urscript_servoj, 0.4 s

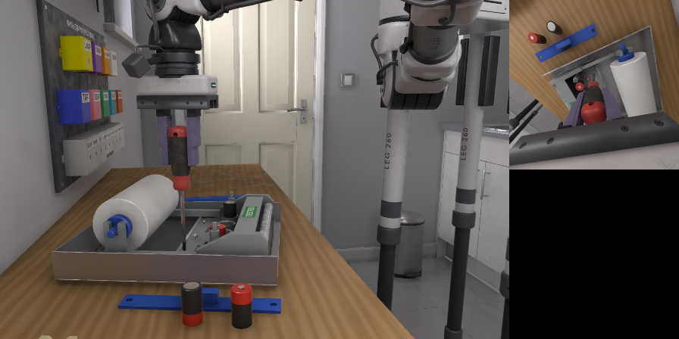R joints -54 109 85 115 70 86 -109, 672 -47 179, 0 -1 -100, 74 -67 0, 31. Torso joints 674. Base. Camera 861 564 278, -45 -87 -19, -89 46 -1
servoj([-0.9385, 1.9081, 1.4915, 1.9989, 1.2250, 1.4989, -1.9010])
rq_move(184)
set_torso([0.674])
set_base([0.000, 0.000, 0.0000])

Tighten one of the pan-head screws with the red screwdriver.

servoj([-0.9363, 1.9010, 1.4910, 1.9975, 1.2303, 1.5051, -1.9639])
rq_move(207)
set_torso([0.676])
set_base([0.000, 0.000, -0.0001])
